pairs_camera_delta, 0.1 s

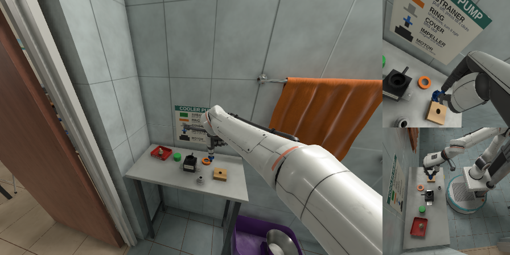R 111 128 677, 2 86 51, 33 -49 81, 0, tips 22 51 176, 23 80 178, 9 64 89, -14 60 80, -31 59 72. Camera 586, 0 -89 -46

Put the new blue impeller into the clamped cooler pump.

position x=-49 y=-9 z=+16 rotation rx=+0.0 ry=-2.4 rz=-0.7 thumb thumb_x=+1 thumb_y=+9 thumb_z=-3 index index_x=+1 index_y=-9 index_z=-3 middle middle_x=+0 middle_y=+0 middle_z=+0 ring ring_x=+0 ring_y=+0 ring_z=+0 little little_x=+1 little_y=+0 little_z=+0
